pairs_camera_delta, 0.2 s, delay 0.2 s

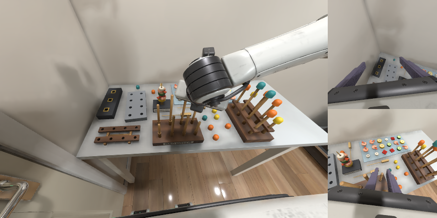R 135 -25 430, 26 8 96, 92 29 -27, 30. L -216 -341 280, -30 20 93, 85 -38 36, 128. Camera 459, 0 -68 -74

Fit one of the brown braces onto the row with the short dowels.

R: position x=-15 y=+12 z=-68 rotation rx=-3.5 ry=+2.1 rz=+9.3 grip=+4 | L: position x=+0 y=+0 z=+0
